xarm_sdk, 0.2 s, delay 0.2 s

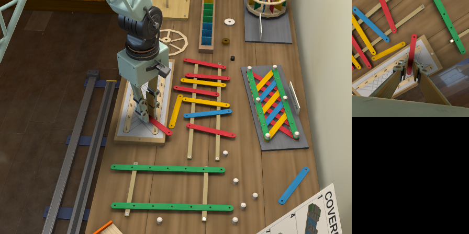R 384 606 44, 1 0 -100, -65 -76 -1, 17. Camera 554 -377 1079, -6 68 -73, 100 8 0
arm.set_servo_cartesian([384.3, 606.0, 44.0, -179.7, -0.2, -40.9])
arm.set_gripper_position(84)

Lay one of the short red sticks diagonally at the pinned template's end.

arm.set_servo_cartesian([384.2, 605.4, 57.4, -179.9, 0.0, -40.9])
arm.set_gripper_position(72)
